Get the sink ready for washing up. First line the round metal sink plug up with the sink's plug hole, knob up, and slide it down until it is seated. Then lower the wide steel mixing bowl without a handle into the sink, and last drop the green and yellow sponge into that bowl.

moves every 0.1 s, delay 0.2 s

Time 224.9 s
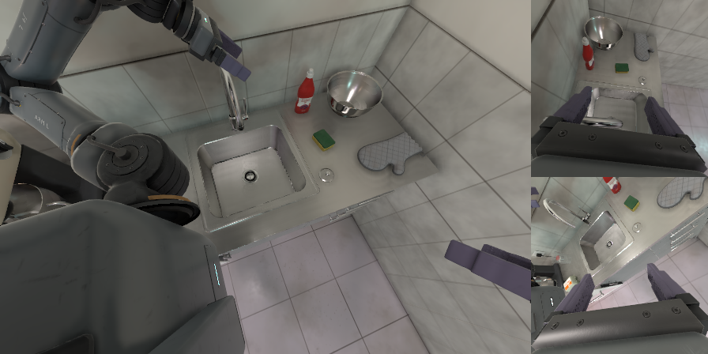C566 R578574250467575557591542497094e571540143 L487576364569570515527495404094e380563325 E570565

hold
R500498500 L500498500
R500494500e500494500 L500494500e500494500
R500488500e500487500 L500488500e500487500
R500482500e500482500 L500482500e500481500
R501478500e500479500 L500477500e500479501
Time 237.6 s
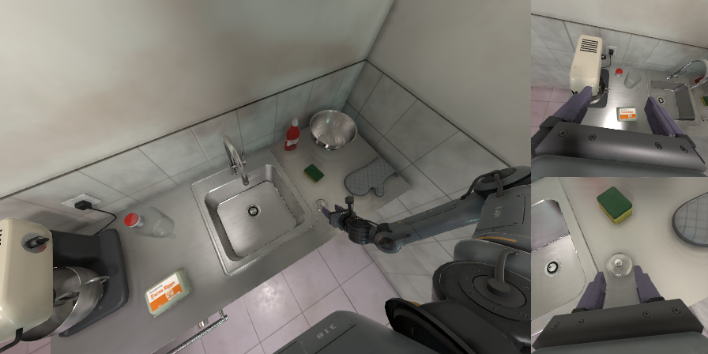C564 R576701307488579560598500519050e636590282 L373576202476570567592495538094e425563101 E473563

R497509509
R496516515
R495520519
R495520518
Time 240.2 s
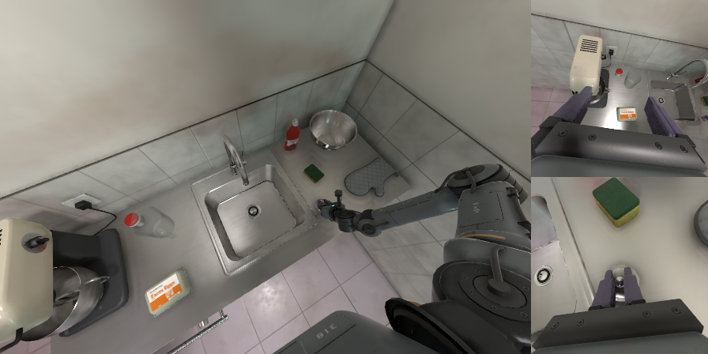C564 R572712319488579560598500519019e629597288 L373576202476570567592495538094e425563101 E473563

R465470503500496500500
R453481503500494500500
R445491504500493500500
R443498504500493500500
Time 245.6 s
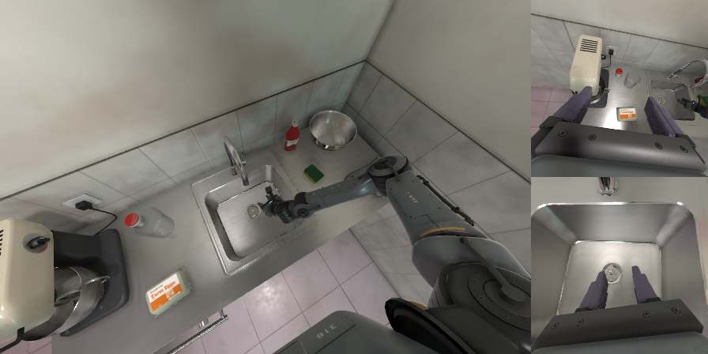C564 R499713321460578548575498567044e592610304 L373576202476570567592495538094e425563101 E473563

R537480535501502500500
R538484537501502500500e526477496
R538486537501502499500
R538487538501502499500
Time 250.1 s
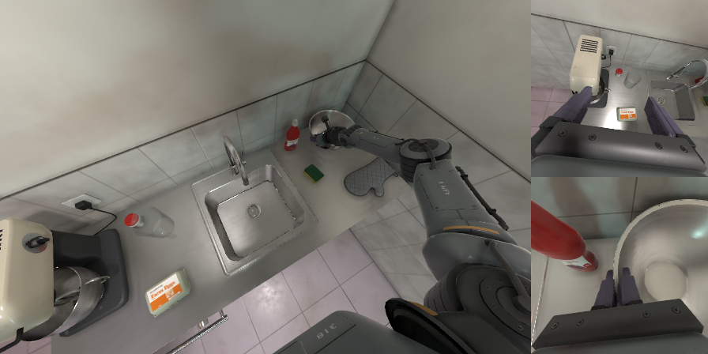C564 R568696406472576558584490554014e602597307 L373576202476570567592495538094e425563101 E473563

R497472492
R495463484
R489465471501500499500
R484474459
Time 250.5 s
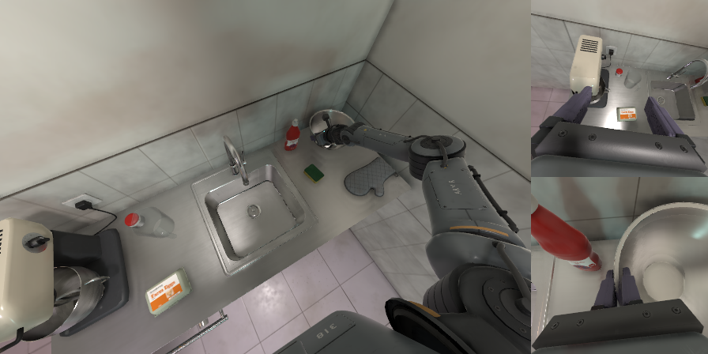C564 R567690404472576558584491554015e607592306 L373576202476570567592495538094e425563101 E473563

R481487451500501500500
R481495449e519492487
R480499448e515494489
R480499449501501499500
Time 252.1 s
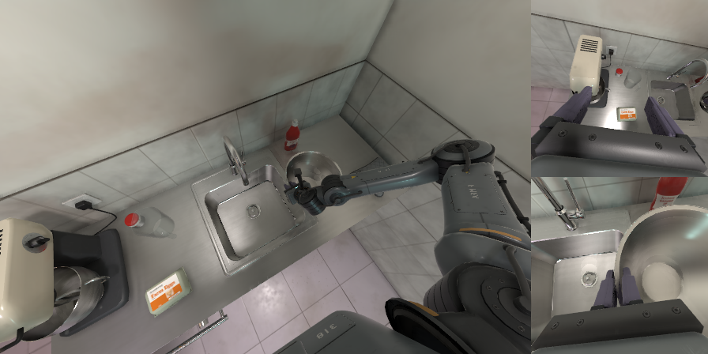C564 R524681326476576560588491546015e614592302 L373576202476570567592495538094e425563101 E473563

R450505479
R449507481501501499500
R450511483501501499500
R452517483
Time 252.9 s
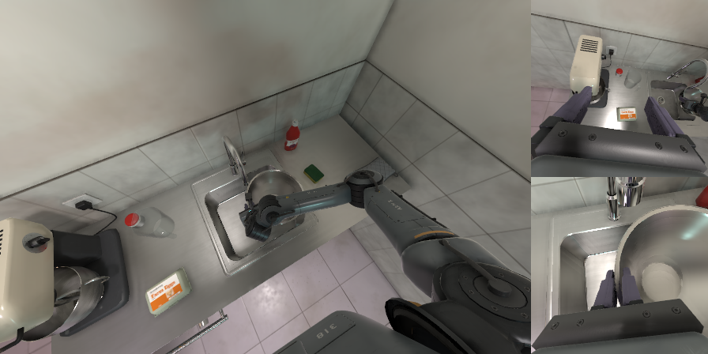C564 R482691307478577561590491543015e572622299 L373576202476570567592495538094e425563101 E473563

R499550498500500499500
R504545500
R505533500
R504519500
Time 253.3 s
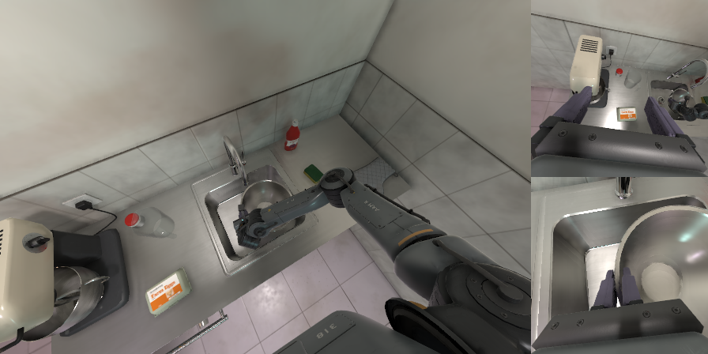C564 R475712304479576561590491543015e555621299 L373576202476570567592495538094e425563101 E473563

R502508500
hold
R501500500
hold
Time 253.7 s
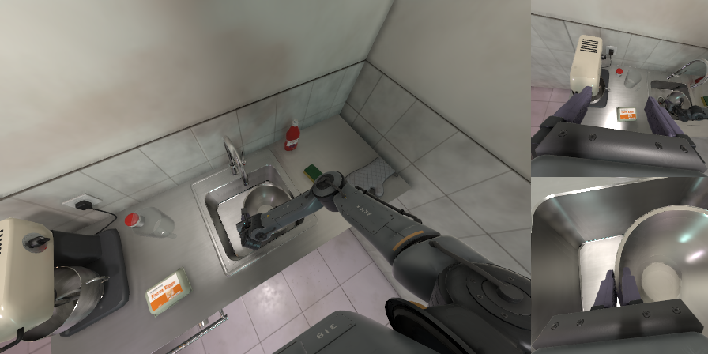C564 R476722304479576561590491543015e551622296 L373576202476570567592495538094e425563101 E473563

R501500500501500498500
R501504500502500497500
R501510500502500496500
R503519499503500495500
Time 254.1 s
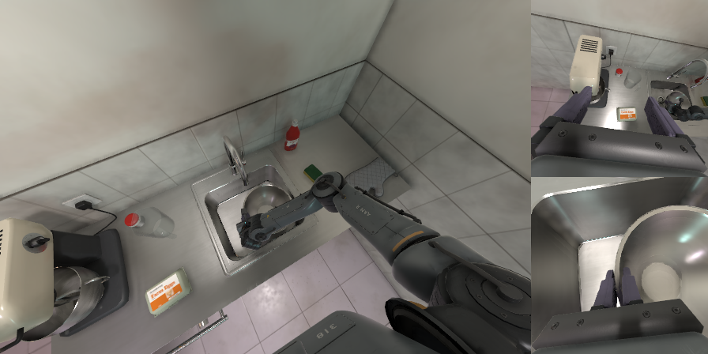C564 R477723304479576561590490543015e551622296 L373576202476570567592495538094e425563101 E473563

R504525499503500494500
R503523498502500495500
R502518499
R501513501502500498500
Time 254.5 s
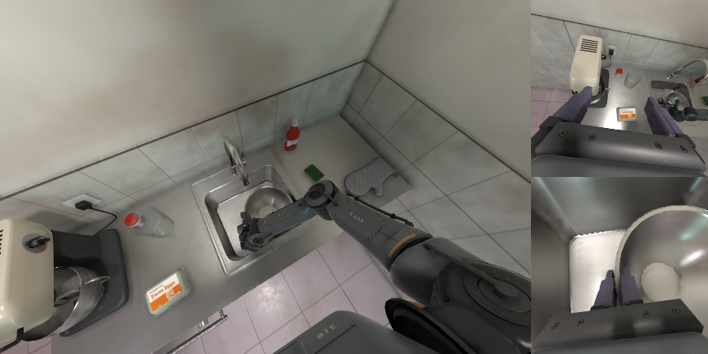C564 R477731304483575563589484543015e546626291 L373576202476570567592495538094e425563101 E473563

R501511500
R500508499
R501507500500500499521
R501505501
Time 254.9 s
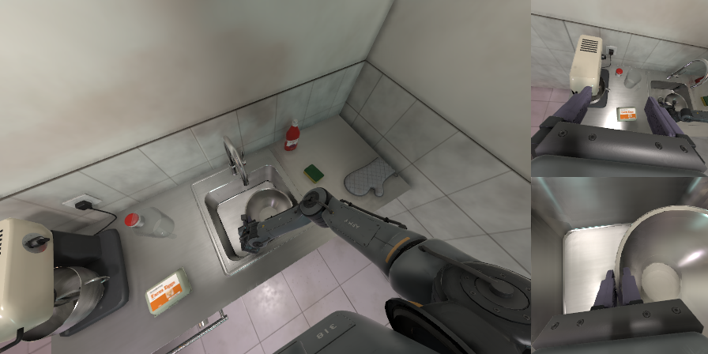C564 R478738304484575564589482543015e543629287 L373576202476570567592495538094e425563101 E473563

hold
hold
hold
hold
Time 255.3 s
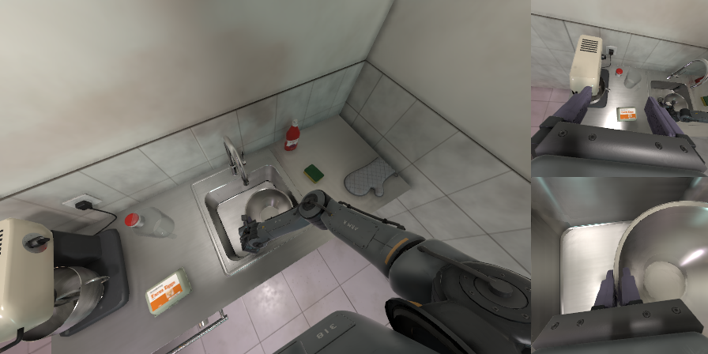C564 R478740304484575564589482543014e542630285 L373576202476570567592495538094e425563101 E473563

hold
hold
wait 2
R502494497
R504487493
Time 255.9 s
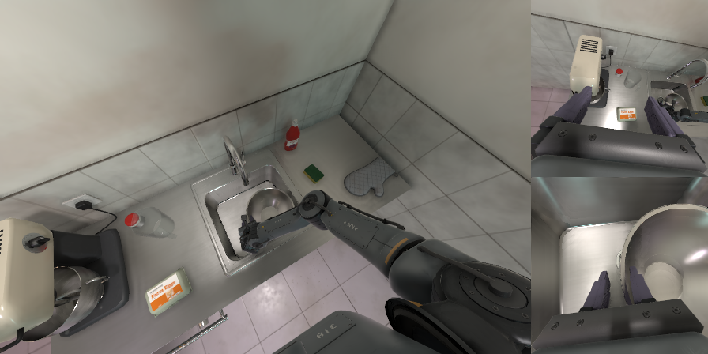C564 R478740304485575564589481543036e542630285 L373576202476570567592495538094e425563101 E473563

R508476488
R512467485
R519460490500500501500
R525458499500499501500
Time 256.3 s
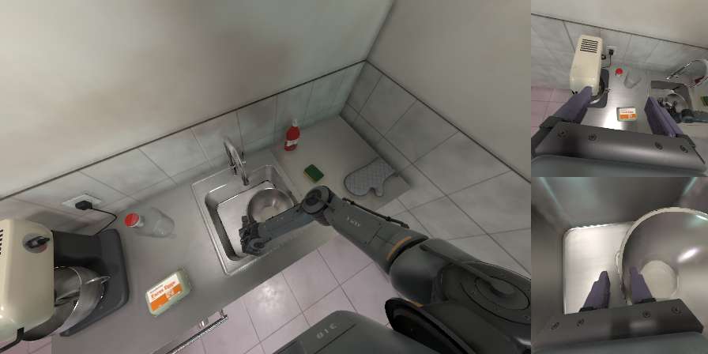C564 R480734301485575564589481543036e546628289 L373576202476570567592495538094e425563101 E473563

R530461514500498502500
R533466525500497502500
R537472530500497502500
R538478529499497503540
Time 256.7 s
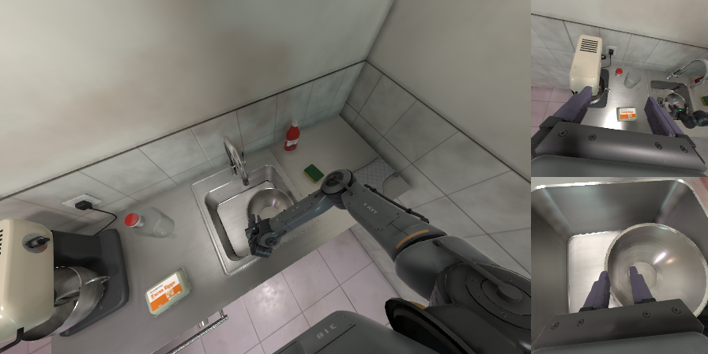C564 R490717300482575564588483544036e560620300 L373576202476570567592495538094e425563101 E473563

R541483529499497503540e522451523
R543487529500497503540e525455517
R546491527500497502540e532466509
R546493526499497502540e551483498
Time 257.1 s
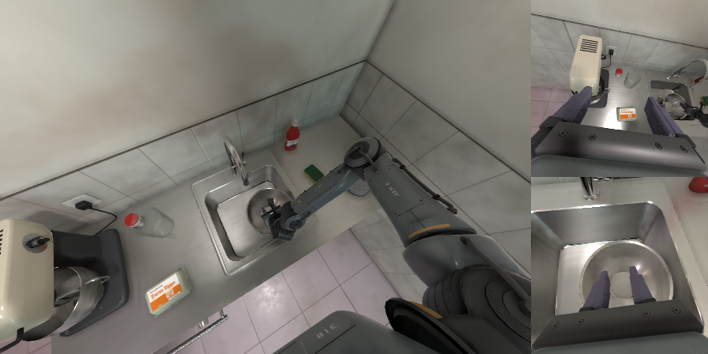C564 R507706313476574562587487549036e572600312 L373576202476570567592495538094e425563101 E473563

R546495525499497503529e563493489
R548497525500497503500e564497482
R547499525500497503500e560498477
R547500525500497503500e558497472
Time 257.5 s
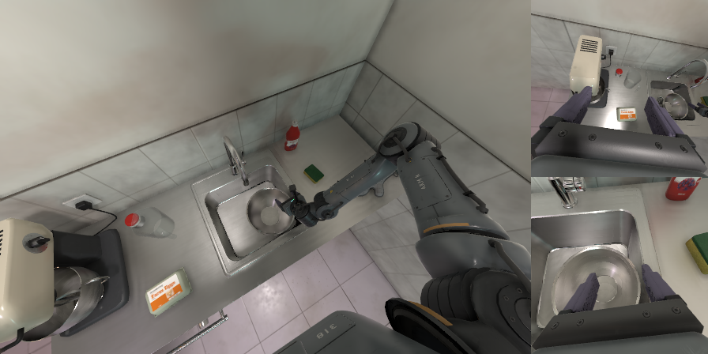C564 R527703324471574560585491552076e593590312 L373576202476570567592495538094e425563101 E473563

R547499525500496503500e552498469
R548499524500496503500e545496469
R548499524500497503500e537495471
R547500524500497503500e530496474
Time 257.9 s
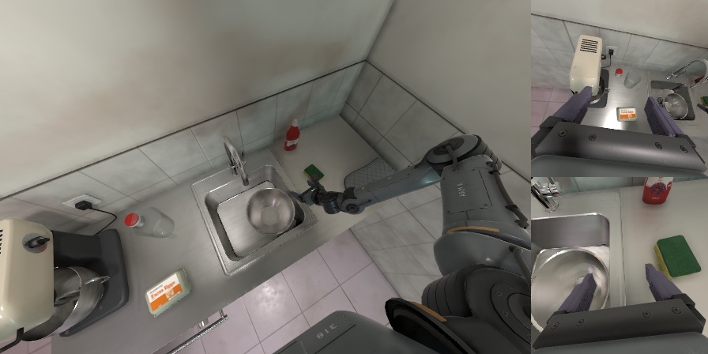C564 R547702335464573558582495557088e618589300 L373576202476570567592495538094e425563101 E473563

R544500522499497503500e522497479
R539499519499498503500e514496486
R527499514500499502500e507497493
R516500509500499501500
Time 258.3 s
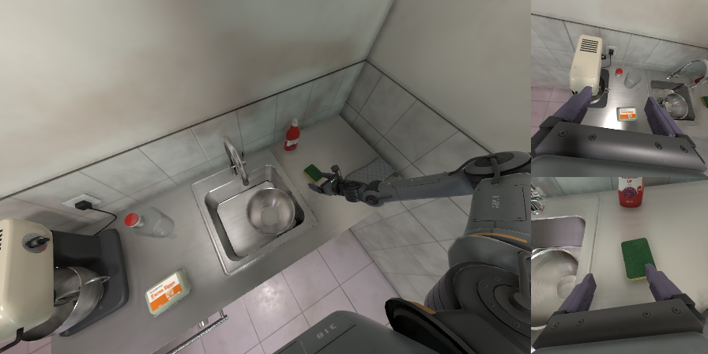C564 R568702345458571556580498561088e631587289 L373576202476570567592495538094e425563101 E473563

R507500504
hold
hold
hold
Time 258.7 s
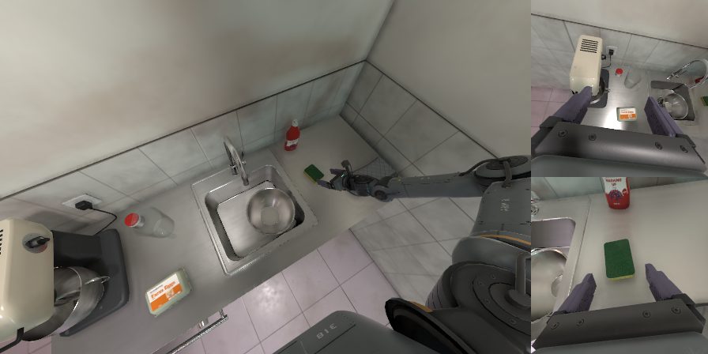C564 R577702349456571555578500562088e633586287 L373576202476570567592495538094e425563101 E473563

hold
R496504504
R493508509
R487514514
R485520518
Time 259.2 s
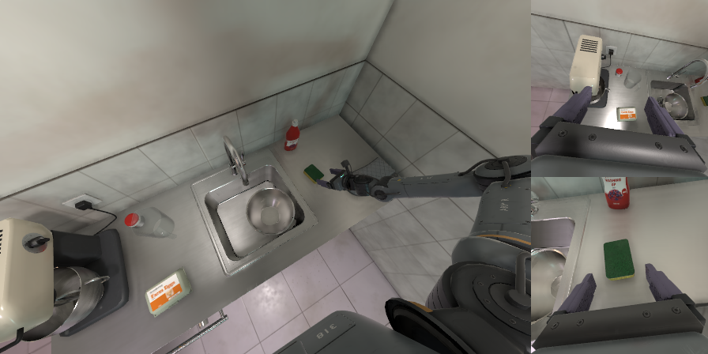C564 R576703350456571555579500562088e633586287 L373576202476570567592495538094e425563101 E473563

R483523519
R485522518
R489518514
R493512509
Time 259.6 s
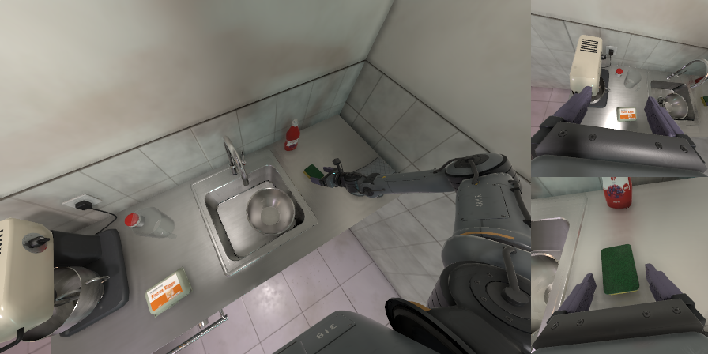C564 R570710358456571555578500562088e624594293 L373576202476570567592495538094e425563101 E473563

R497505504
R499501501
hold
R500500500500500500460
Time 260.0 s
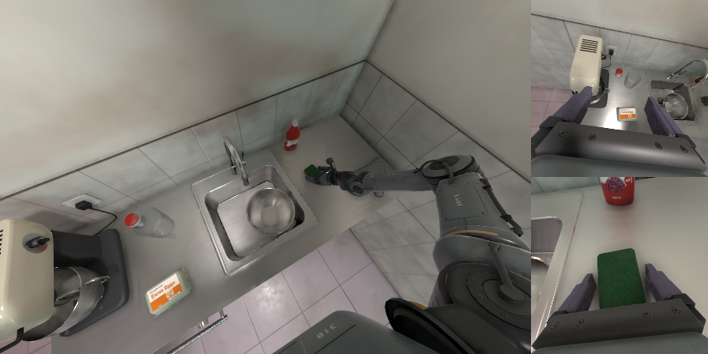C564 R567716362456571555579500562088e618599296 L373576202476570567592495538094e425563101 E473563

R500500500500500500460
R500500500500500500460
R500500500500500500462
hold
R500500500
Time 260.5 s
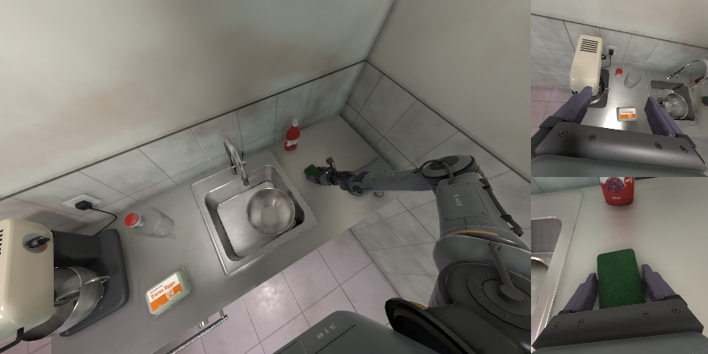C564 R567716362456571555579500562077e618599296 L373576202476570567592495538094e425563101 E473563

hold
hold
hold
R500501500500500500495
hold
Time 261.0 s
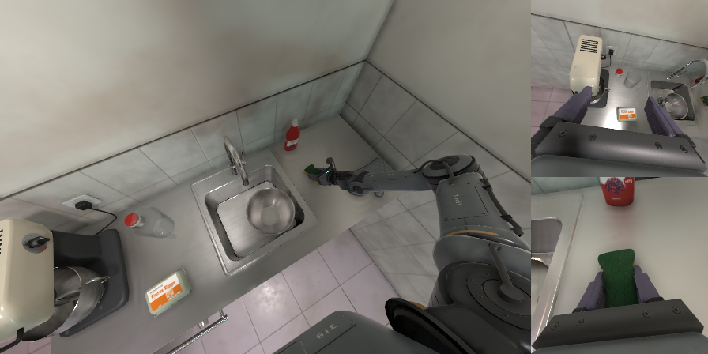C564 R566716362456571555579500562049e618599296 L373576202476570567592495538094e425563101 E473563

hold
R499495499
R498487498
R493475495500500499497
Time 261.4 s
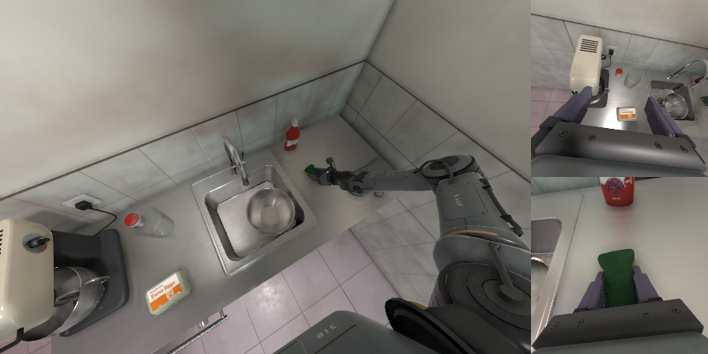C564 R567716362456571555579500562047e618599296 L373576202476570567592495538094e425563101 E473563

R486468490499500499497
R476472481498500498497
R467481473496500497497e503487502
R461491468495500497497e495495506
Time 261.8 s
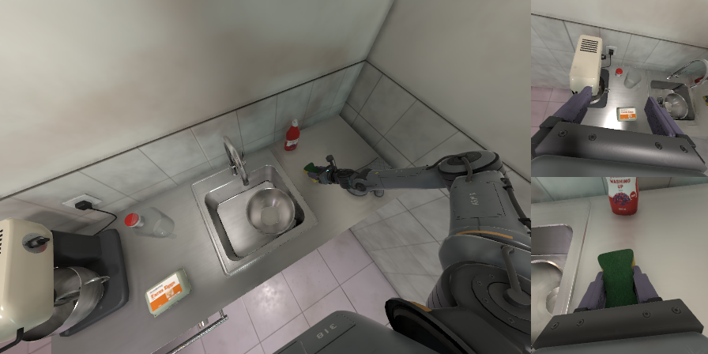C564 R563706359457571555579500562047e623592294 L373576202476570567592495538094e425563101 E473563

R460498467495500497497e489501509
R459501465495499496497
R459501466495499496497
R459503467495500496497
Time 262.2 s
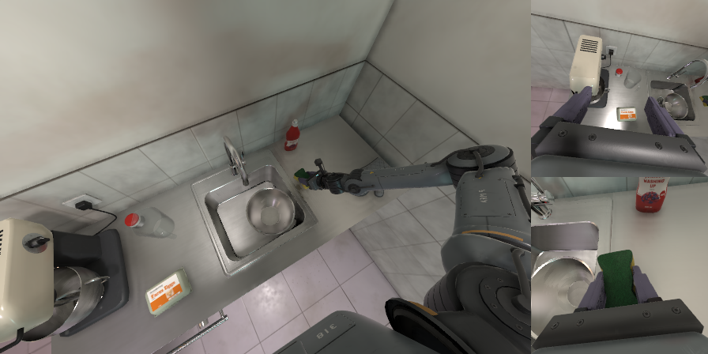C564 R548701346461577550579500562046e622589296 L373576202476570567592495538094e425563101 E473563

R460507467495500496497
R460513468496500497497
R463521471496500497497e462521512
R467531475496500497497e459525509
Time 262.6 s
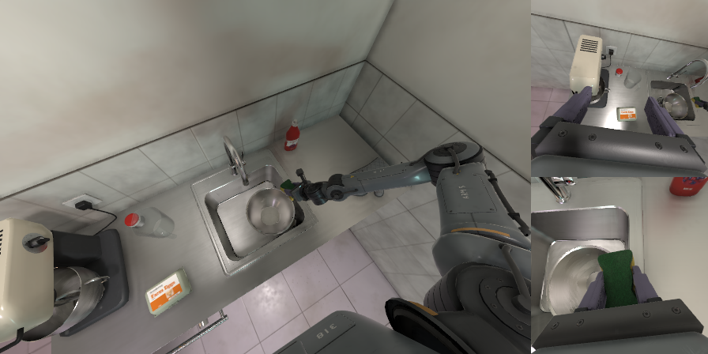C564 R530703332465583544578500562046e613594302 L373576202476570567592495538094e425563101 E473563

R471538481497500498497e461529503
R478545486498500499497e463531498
R483548491499500499497
R487550495500500500497
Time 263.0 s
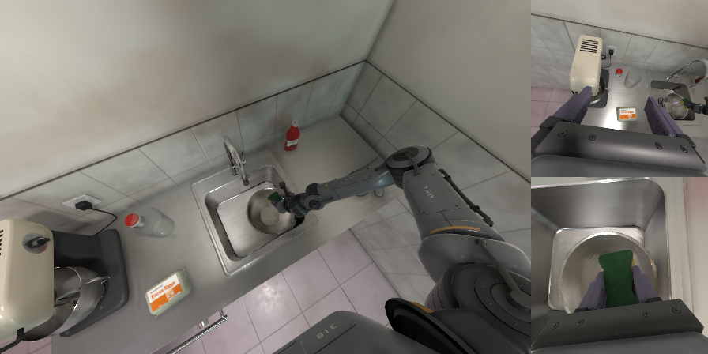C564 R515716321468586540578500562046e596605305 L373576202476570567592495538094e425563101 E473563

R490550497500500500497
R492547498500500500497
R492541499500500500497
R495529498500500500497
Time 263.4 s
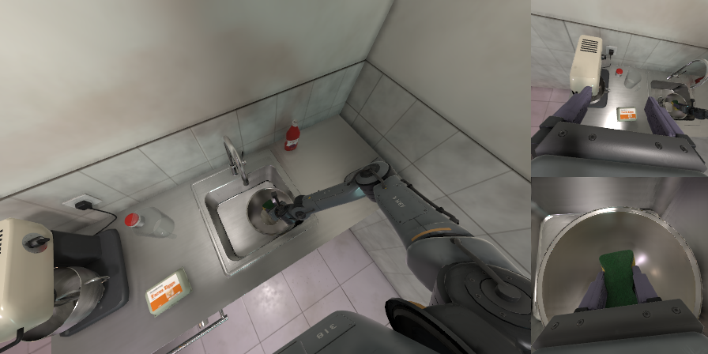C564 R508737318469587539579500562046e581619301 L373576202476570567592495538094e425563101 E473563

R497517499500500500497
R500508501500500500497
R500502500500500500497
R500500500500500500497
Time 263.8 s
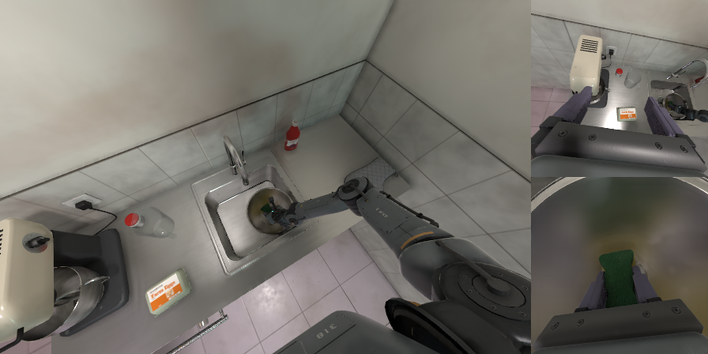C564 R506751318469587539579500562046e573628294 L373576202476570567592495538094e425563101 E473563

R500499500500500500497
R500499501500500500533
hold
R500500500
